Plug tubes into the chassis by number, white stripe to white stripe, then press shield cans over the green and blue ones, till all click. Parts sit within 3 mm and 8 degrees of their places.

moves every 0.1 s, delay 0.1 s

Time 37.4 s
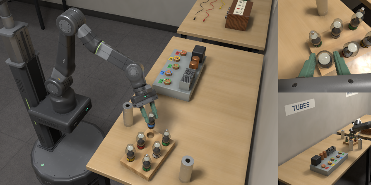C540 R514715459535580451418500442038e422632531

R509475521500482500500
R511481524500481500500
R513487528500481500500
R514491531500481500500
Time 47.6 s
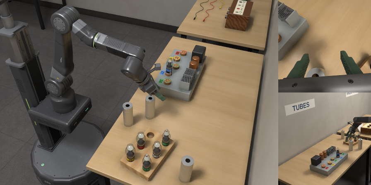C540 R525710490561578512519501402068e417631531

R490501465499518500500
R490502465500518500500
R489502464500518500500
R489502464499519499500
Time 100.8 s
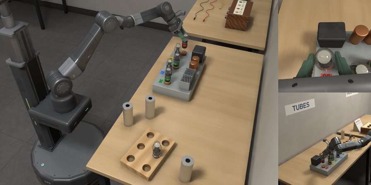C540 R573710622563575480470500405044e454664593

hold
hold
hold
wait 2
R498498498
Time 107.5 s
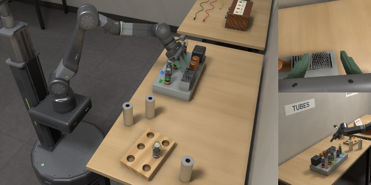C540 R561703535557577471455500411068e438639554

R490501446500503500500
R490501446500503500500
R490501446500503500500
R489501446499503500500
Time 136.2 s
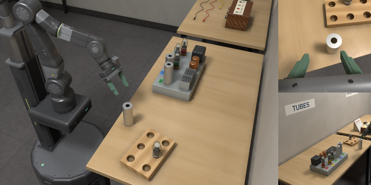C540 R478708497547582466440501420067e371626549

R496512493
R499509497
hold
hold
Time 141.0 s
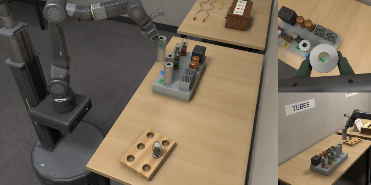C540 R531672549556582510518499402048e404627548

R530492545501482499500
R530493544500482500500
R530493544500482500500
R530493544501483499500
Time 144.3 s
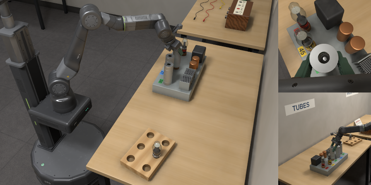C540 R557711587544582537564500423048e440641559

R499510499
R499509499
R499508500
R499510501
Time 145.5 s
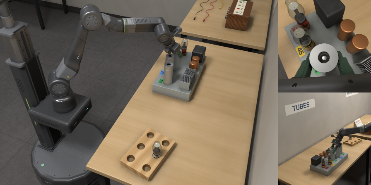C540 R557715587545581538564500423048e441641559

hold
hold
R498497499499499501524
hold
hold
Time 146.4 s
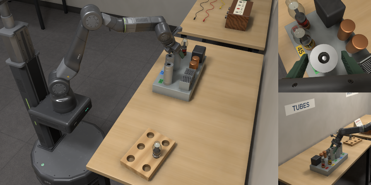C540 R557714587544582537565500424072e441641559

R493489495
R489479491
R484470488
R481463485
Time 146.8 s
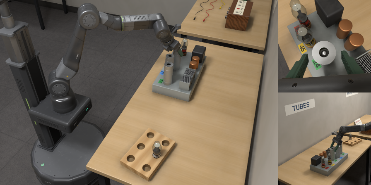C540 R554708584544582537565500424072e438639558

R480461484
R480462484
R481464485
R484469488
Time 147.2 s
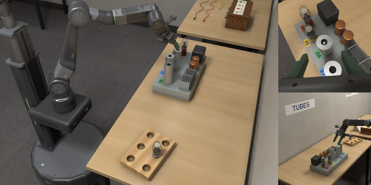C540 R545691577544582537565500424072e428634554

R488476491
R491484493
R493489495
R496493497
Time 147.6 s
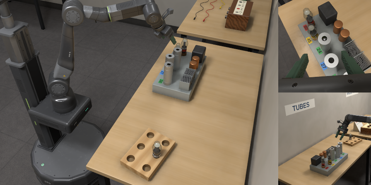C540 R541682574544582537565500424072e422631552

hold
hold
hold
hold
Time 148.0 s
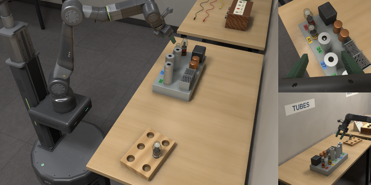C540 R540681573544582537565500424072e421631552

R499500500
hold
R499500500
hold
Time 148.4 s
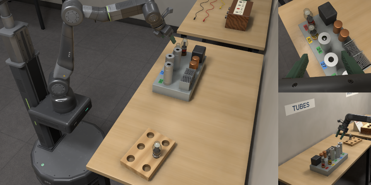C540 R540681573544582537565500424072e421631552

hold
hold
hold
hold
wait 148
done
